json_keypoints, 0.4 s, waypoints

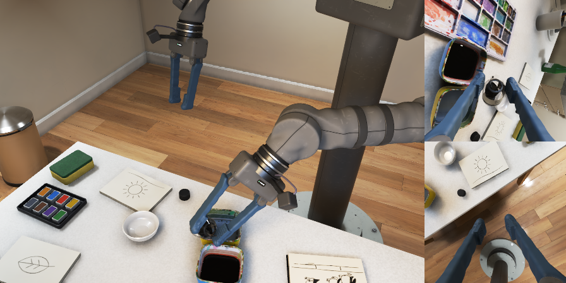R 632 -125 175, 27 10 -96, 4 -99 -10, 37. L 801 202 107, 69 -17 -70, 58 -44 68, 39. Camera 1085 576 671, -49 -63 -60, -78 62 -1
{"right": {"points": [599.0, -137.0, 290.1, 630.7, -96.4, 178.0, 633.0, -152.8, 172.6]}, "left": {"points": [718.4, 222.5, 191.5, 818.4, 189.2, 127.1, 784.0, 215.4, 87.0]}}

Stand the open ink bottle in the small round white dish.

{"left": {"points": [721.4, 209.7, 190.6, 811.5, 185.2, 114.5, 800.9, 195.8, 101.3]}}
